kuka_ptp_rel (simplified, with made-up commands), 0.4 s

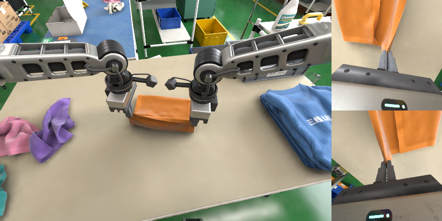R joints 96 29 -116 109 -91 67 -3, 384 -92 105, -1 0 -100, 99 -14 -1, 4. L joints 82 36 -97 104 -99 80 -29, 417 122 106, -1 0 -100, -99 14 1, 3. Torso joints 453. Base. Head 0 53. Camera 114 0 518, 60 0 -80, 0 -100 0

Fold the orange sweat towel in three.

R: PTP_REL {A1 0.15, A2 -1.23, A3 1.67, A4 -10.45, A5 6.77, A6 2.20, A7 -10.82}
R: GRIP(6.3)
L: PTP_REL {A1 1.06, A2 -4.62, A3 1.89, A4 -11.39, A5 3.80, A6 1.58, A7 -7.36}
L: GRIP(0.0)
